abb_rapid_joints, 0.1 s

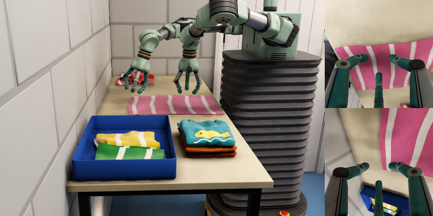R joints 89 -2 -98 53 -118 75 69, 670 73 105, 32 18 -93, -82 55 -18, 53, tips 0 -34 146, 30 17 147, -30 17 147. L joints 112 32 -124 120 -104 70 84, 428 138 116, 3 -5 -100, 93 38 1, 53, tips 0 35 147, 30 -18 147, -30 -17 147. Torso joints 329. Base. Camera 660 1574 506, -8 -95 -31, -100 8 1
T_ROB_R: MoveAbsJ [88.7,-1.6,-98.0,53.0,-117.8,74.8,68.7], vmax, fine, tool0;
T_ROB_R: g_MoveTo 53.0;
T_ROB_R: Set_thumb [0.0,-34.3,146.3];
T_ROB_R: Set_index [30.0,17.4,146.7];
T_ROB_R: Set_middle [-30.1,17.1,146.5];
T_ROB_L: MoveAbsJ [111.9,31.9,-123.5,119.7,-104.3,70.2,84.2], vmax, fine, tool0;
T_ROB_L: g_MoveTo 53.4;
T_ROB_L: Set_thumb [0.0,34.6,146.7];
T_ROB_L: Set_index [30.4,-17.8,147.0];
T_ROB_L: Set_middle [-29.7,-17.1,146.5];
Set_torso [329.2];
Set_base [0.0,0.0,0.0];

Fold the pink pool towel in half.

T_ROB_R: MoveAbsJ [91.0,2.5,-98.5,56.0,-115.4,79.9,67.1], vmax, fine, tool0;
T_ROB_R: g_MoveTo 53.4;
T_ROB_R: Set_index [30.2,17.7,146.5];
T_ROB_R: Set_middle [-30.2,17.2,146.5];
T_ROB_L: MoveAbsJ [112.1,29.2,-123.4,108.7,-98.5,74.3,78.0], vmax, fine, tool0;
T_ROB_L: g_MoveTo 53.6;
T_ROB_L: Set_thumb [0.0,34.7,146.7];
T_ROB_L: Set_index [30.0,-17.7,146.9];
T_ROB_L: Set_middle [-29.5,-17.4,146.4];
Set_base [0.0,0.1,0.0];
